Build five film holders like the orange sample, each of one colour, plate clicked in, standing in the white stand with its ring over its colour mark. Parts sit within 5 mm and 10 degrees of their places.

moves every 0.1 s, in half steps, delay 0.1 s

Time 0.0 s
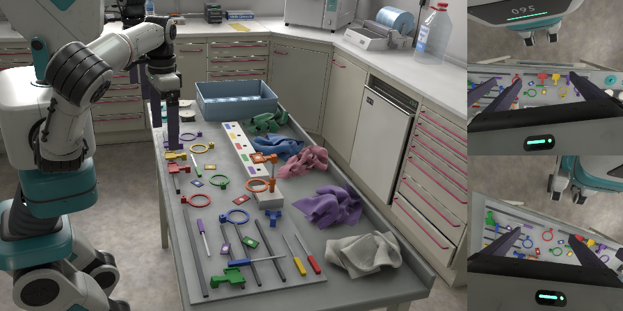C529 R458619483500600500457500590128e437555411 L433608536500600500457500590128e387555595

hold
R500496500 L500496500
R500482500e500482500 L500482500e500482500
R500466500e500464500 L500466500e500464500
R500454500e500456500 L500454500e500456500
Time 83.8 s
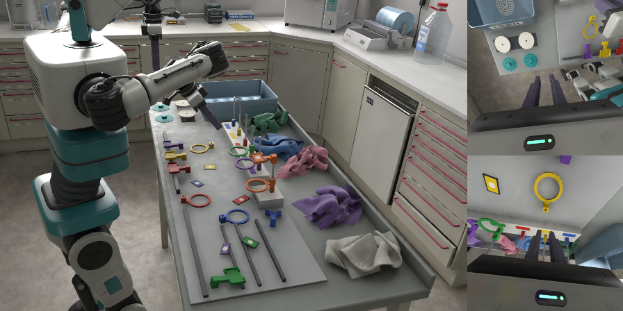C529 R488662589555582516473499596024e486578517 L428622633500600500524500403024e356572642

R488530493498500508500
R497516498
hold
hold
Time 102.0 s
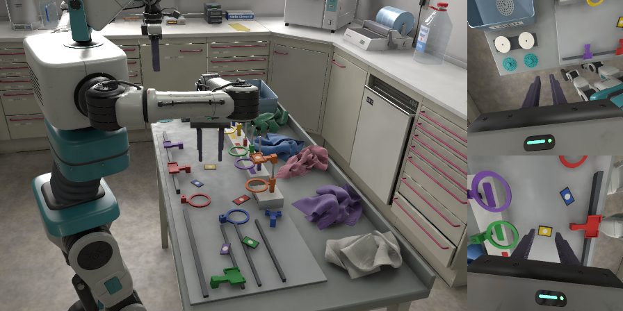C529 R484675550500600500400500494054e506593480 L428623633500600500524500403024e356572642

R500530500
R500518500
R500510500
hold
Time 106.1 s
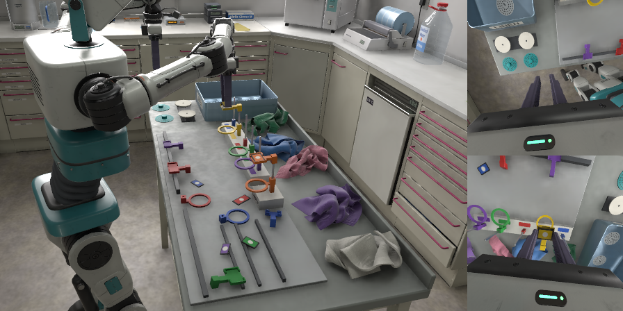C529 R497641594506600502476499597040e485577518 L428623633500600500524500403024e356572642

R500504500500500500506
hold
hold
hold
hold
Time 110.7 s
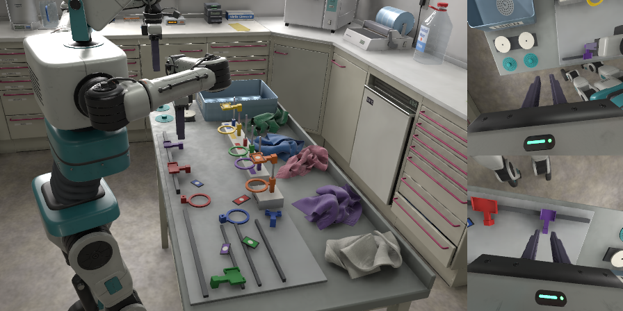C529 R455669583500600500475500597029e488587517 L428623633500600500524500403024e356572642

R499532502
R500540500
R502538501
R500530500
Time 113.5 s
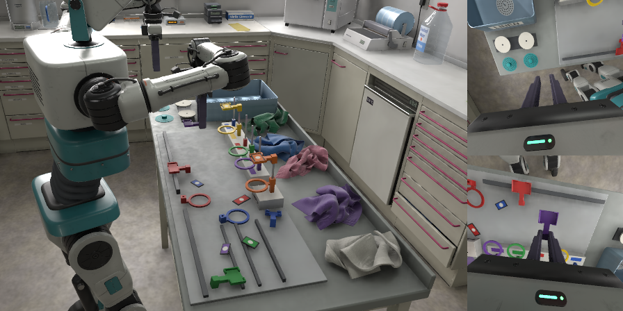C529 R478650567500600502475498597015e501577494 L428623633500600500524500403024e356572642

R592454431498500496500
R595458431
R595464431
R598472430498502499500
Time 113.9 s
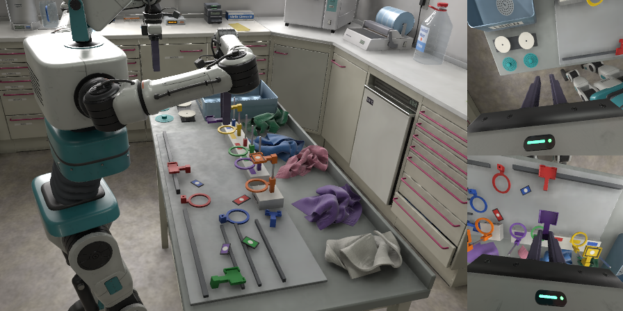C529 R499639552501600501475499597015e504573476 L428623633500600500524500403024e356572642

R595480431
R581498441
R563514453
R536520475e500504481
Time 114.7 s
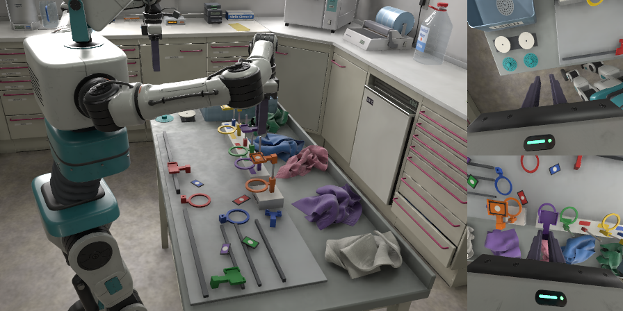C529 R524638535502600501476500597015e506575461 L428623633500600500524500403024e356572642

hold
hold
R499502502
R500506500
R500510500
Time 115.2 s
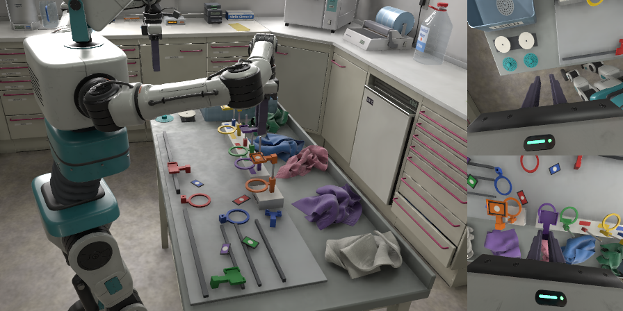C529 R524639535502600501476500597015e506576461 L428623633500600500524500403024e356572642

R500510500
R500510500
R500510500
R500510500
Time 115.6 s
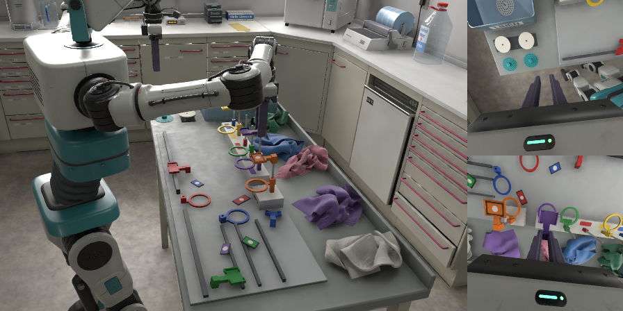C529 R524641535502600501476500597015e506577461 L428623633500600500524500403024e356572642

R500510500
R500510500
R500510500
R500510500
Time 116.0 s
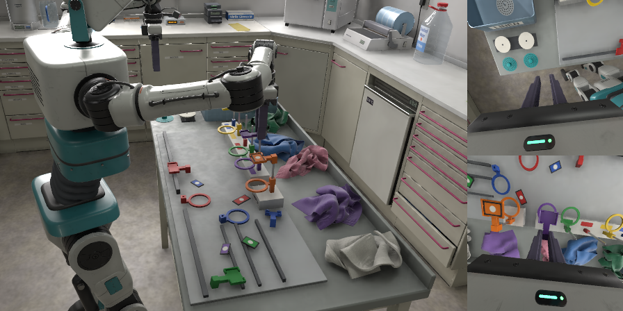C529 R524644535502600501476500597015e506578461 L428623633500600500524500403024e356572642

R500510500
R500510500
R500510500
R498508499500500500510
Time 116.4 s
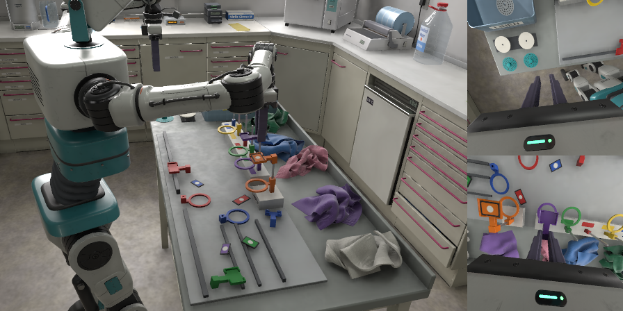C529 R524645535502600501476500597015e506578461 L428623633500600500524500403024e356572642

R498504499500500500509
hold
R500502500
hold
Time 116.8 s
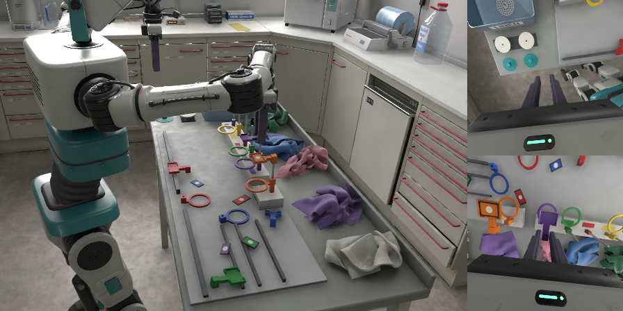C529 R524646535502600501476500597025e506579461 L428623633500600500524500403024e356572642

hold
hold
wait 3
R500490500
R498478499
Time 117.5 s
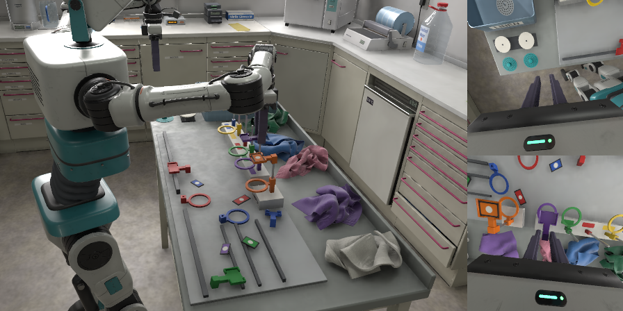C529 R524646535502600501476500597024e506579461 L428623633500600500524500403024e356572642

R491460492
R478448482
R454456456
R430476430500500500524
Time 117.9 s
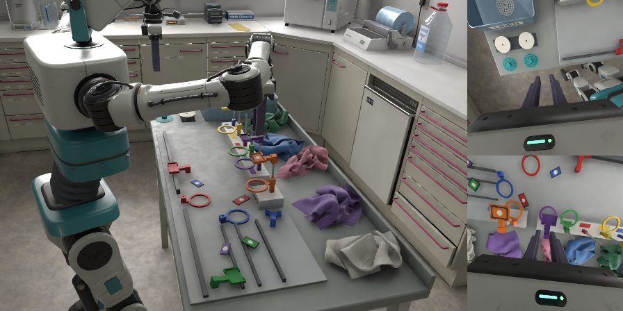C529 R520637532502600501476500597024e505576459 L428623633500600500524500403024e356572642

R422496412e480500409
R425508404e472506402
R430520398e466520401
R438526393e456528397
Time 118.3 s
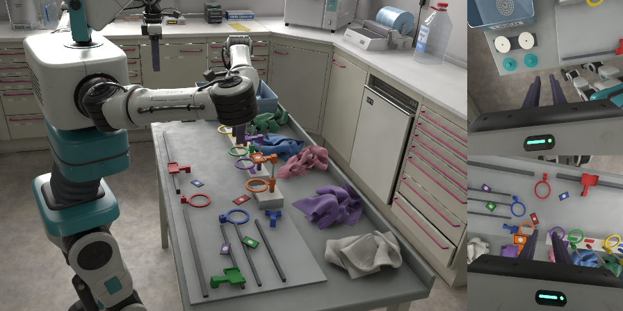C529 R504636513503600501476499597047e501576439 L428623633500600500524500403024e356572642

R449532390501506503500
R456538390502512504500
R466542389505522503500
R475544390506530501500
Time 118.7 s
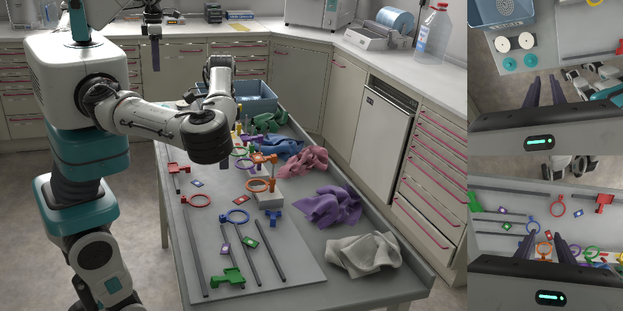C529 R494643489503600503482497598048e489584415 L428623633500600500524500403024e356572642

R486548391509534501500
R496552393509534501500e354558425
R507556395509532501500e353552445
R514558402508530498500e366538467
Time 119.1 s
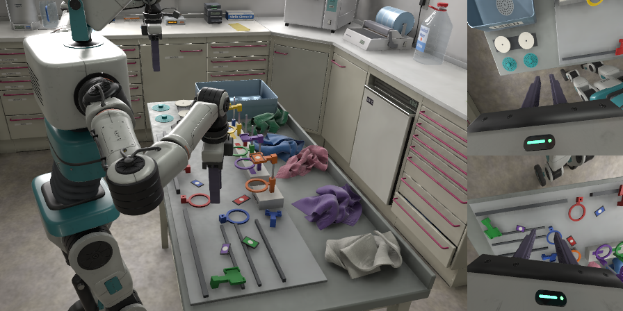C529 R493656463504599512510488599048e451599391 L428623633500600500524500403024e356572642

R517562412504522498500e400522485
R520560431501512498500
R515546460
R507526484
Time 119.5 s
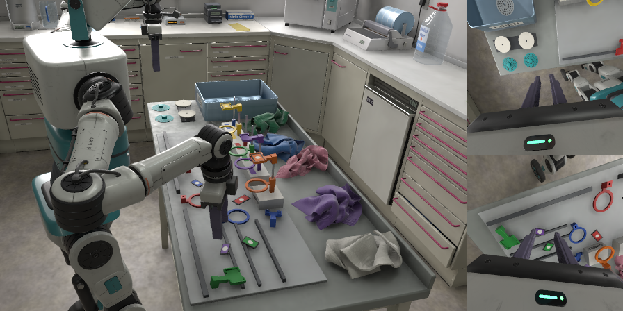C529 R496668448506599514520485597048e436602389 L428623633500600500524500403024e356572642

R502512497
hold
hold
hold
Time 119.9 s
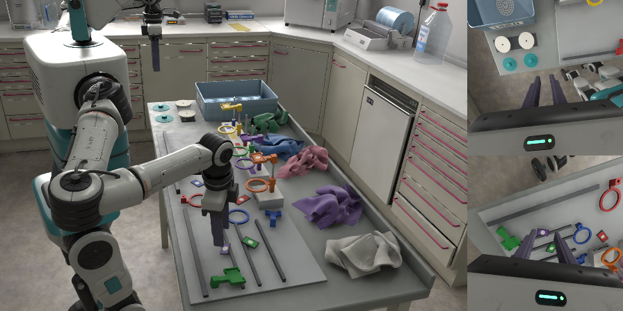C529 R496670448506599513520486597048e436602389 L428623633500600500524500403024e356572642

hold
R501514498
R501530498500498500500
R501540498
R500538500e504502500
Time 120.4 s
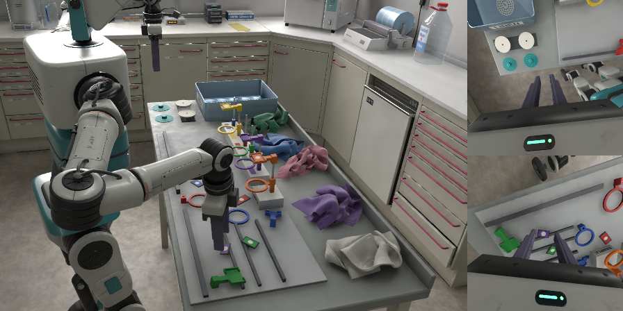C529 R497674447506599513520486597048e436601389 L428623633500600500524500403024e356572642

R500528500e502508501
R500518500e502504501
R500510500
hold
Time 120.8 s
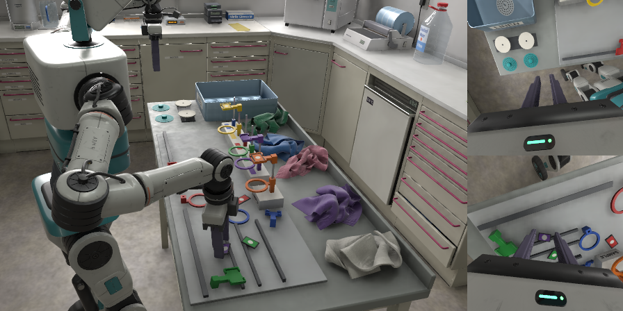C529 R496679447506599513520486597048e437602389 L428622633500600500524500403024e356572642

hold
R500500500500500500483
hold
hold
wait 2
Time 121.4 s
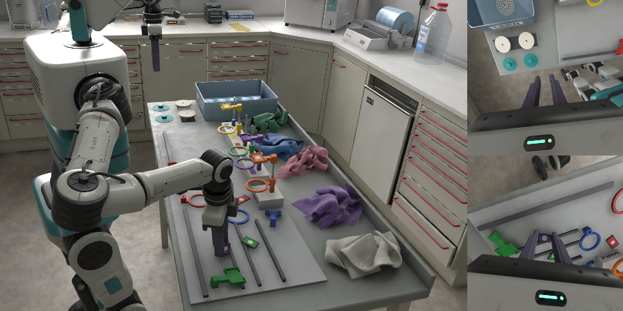C529 R496680447506599513520486597034e437602389 L428623633500600500524500403024e356572642

hold
R500490500
R499478502
R495454509
R489434522499496502500e511502502
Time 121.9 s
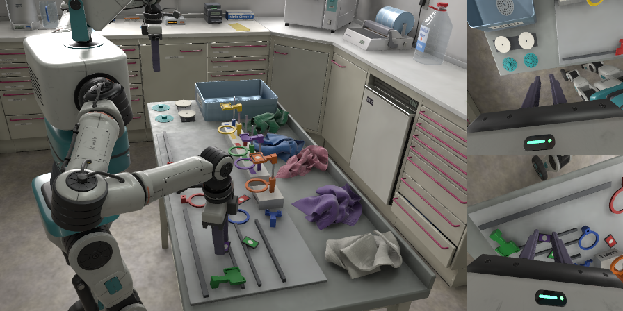C529 R496677447506599513519486597034e436602389 L428623633500600500524500403024e356572642

R478424549499488506500e543500507
R469426575496482511500e583488510
R468432588495476513500e617474526
R473438596494474515500e637464540
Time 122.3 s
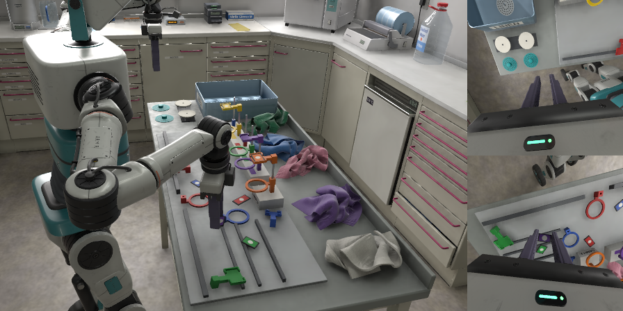C529 R492662457502599512513488598034e445601390 L428622633500600500524500403024e356572642

R482440601494474515500
R487446604492474514500
R498450606493476512500
R508452605493476512500e611438610
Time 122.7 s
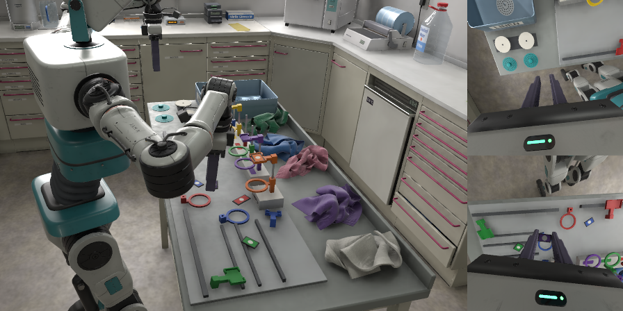C529 R487649479490599505494495600034e476591403 L428622633500600500524500403024e356572642

R516456605494478510500
R526460604495480509500
R538464604497488505500
R550470604
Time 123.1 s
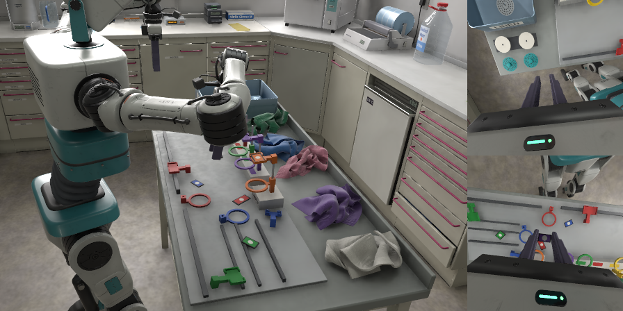C529 R491638504481598495477500597034e500577436 L428623633500600500524500403024e356572642

R561478601503498499500
R567488595e522486597
R564506576e514494578
R553520552e508504556
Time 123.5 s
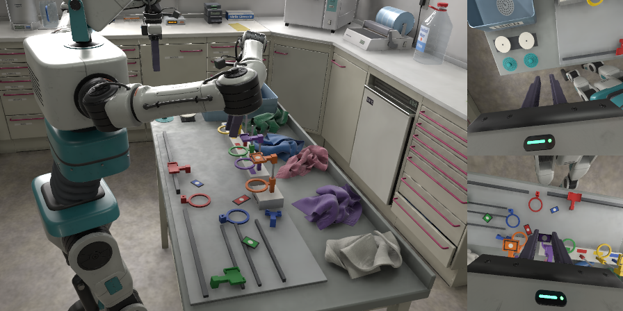C529 R502634524480598495475500597034e504574453 L428622633500600500524500403024e356572642

R533522527
R515516509
R504510500
hold
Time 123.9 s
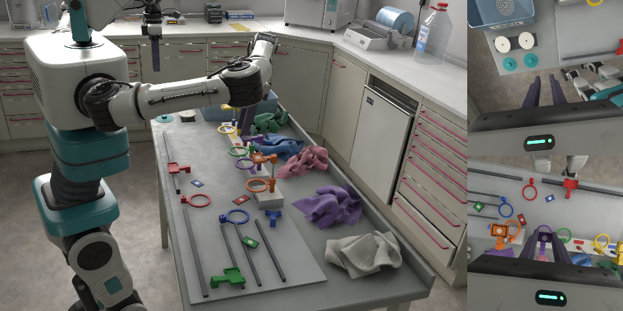C529 R510637531481598496475499597034e505575461 L428623633500600500524500403024e356572642

hold
hold
hold
R502506501
R502510501
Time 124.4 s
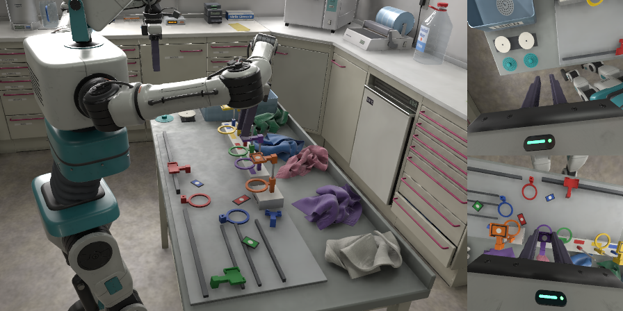C529 R510638531481598496475499597034e505575460 L428623633500600500524500403024e356572642

R502512501
R500510500
R500508500
R501504498502500501506
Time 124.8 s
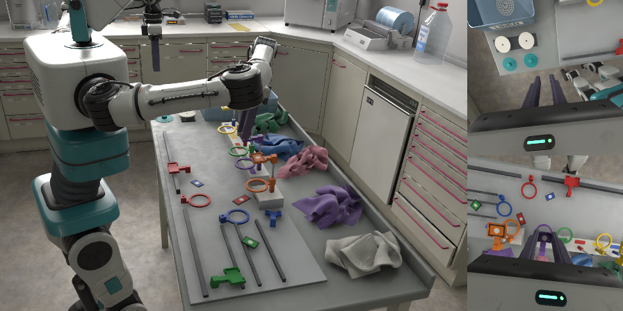C529 R510640531481598496475499597034e506576461 L428623633500600500524500403024e356572642

hold
R498500499500500500500
hold
hold
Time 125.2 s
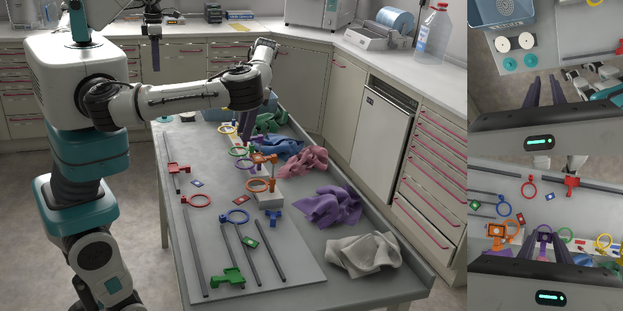C529 R510641531481598497475499597040e506577460 L428623633500600500524500403024e356572642

hold
R502498501501500494460
R503496502505500484500
R509494501508502467500
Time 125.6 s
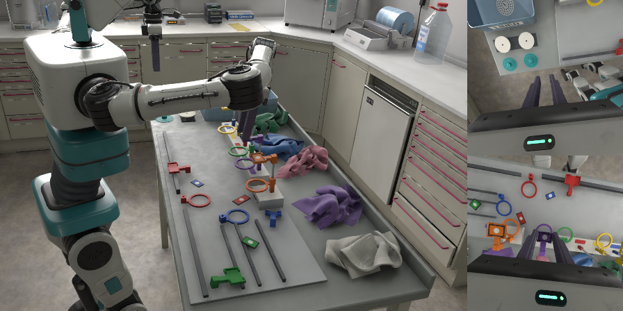C529 R510640531484599497475499597040e506576460 L428623633500600500524500403024e356572642

R513494501510502452500
R514496504512500444500
R514498504514500441500
R514498504513500447500
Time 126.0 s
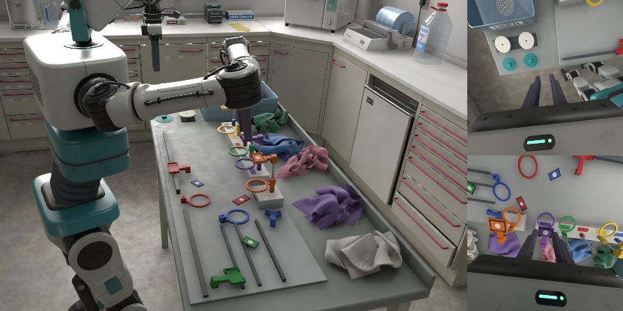C529 R513640532521598506476499597037e504573453 L428623633500600500524500403024e356572642

R510500503511500458500e496488495
R505506503508500475500
R502512501
R501516498
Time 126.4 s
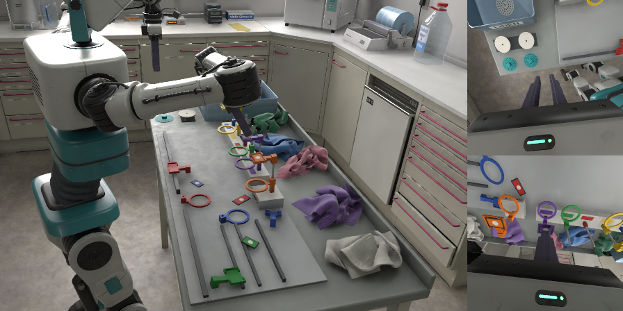C529 R514640532546588513475498597000e503571452 L428623633500600500524500403024e356572642

R501518498
R501522498
R501524498
R504524498
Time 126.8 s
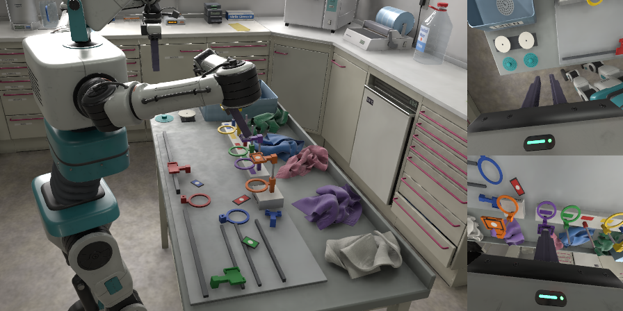C529 R514641533546588514475498597000e503571452 L428622633500600500524500403024e356572642

hold
R505522496
hold
R505520496
R505510496
R505498496
R502474485498504503500
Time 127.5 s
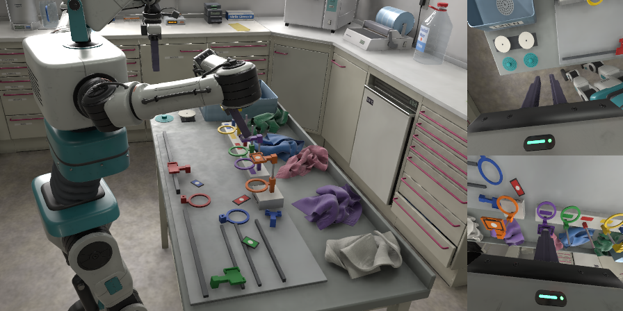C529 R514641533546588514475498597000e503572452 L428623633500600500524500403024e356573642

R498452468499510502500
R490458431498534503500
R484478395499560506528
R482498382499578509500e487494460
